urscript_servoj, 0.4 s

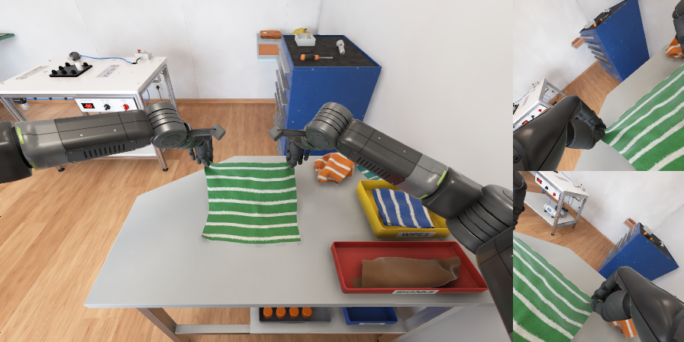R joints 75 31 -68 91 47 -73 49, 601 -100 145, 4 7 -100, 99 14 5, 0, tips 15 40 125, 20 50 126, 3 47 126, -12 47 122, -28 49 109. L joints 101 38 -105 92 64 -52 60, 603 142 145, 4 -6 -100, -99 13 -5, 0, tips 14 -44 124, 20 -52 126, 5 -48 126, -13 -47 121, -27 -49 109. Torso joints 278. Base. Head 0 40. Camera 105 0 574, 73 0 -68, 0 -100 0
servoj([1.3079, 0.5358, -1.1811, 1.5796, 0.8217, -1.2698, 0.8604]) # right
rq_move(255) # right
set_thumb([0.015, 0.040, 0.125]) # right
set_index([0.020, 0.050, 0.126]) # right
set_middle([0.003, 0.047, 0.126]) # right
set_ring([-0.012, 0.047, 0.122]) # right
set_little([-0.028, 0.049, 0.109]) # right
servoj([1.7564, 0.6556, -1.8325, 1.5975, 1.1125, -0.9056, 1.0444]) # left
rq_move(255) # left
set_thumb([0.014, -0.044, 0.124]) # left
set_index([0.020, -0.052, 0.126]) # left
set_middle([0.005, -0.048, 0.126]) # left
set_ring([-0.013, -0.047, 0.121]) # left
set_little([-0.027, -0.049, 0.109]) # left
set_torso([0.278])
set_base([0.000, 0.000, 0.0000])
set_head([0.0009, 0.6966])

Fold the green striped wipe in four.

servoj([1.2747, 0.5728, -1.1904, 1.6686, 0.7485, -1.2532, 0.9184]) # right
set_thumb([0.017, 0.063, 0.115]) # right
set_index([0.019, 0.036, 0.120]) # right
set_middle([0.005, 0.040, 0.122]) # right
set_ring([-0.012, 0.048, 0.122]) # right
servoj([1.7596, 0.6811, -1.8661, 1.6760, 0.9963, -0.8849, 1.1544]) # left
set_thumb([0.018, -0.063, 0.114]) # left
set_index([0.020, -0.036, 0.120]) # left
set_middle([0.005, -0.041, 0.122]) # left
set_ring([-0.012, -0.047, 0.121]) # left
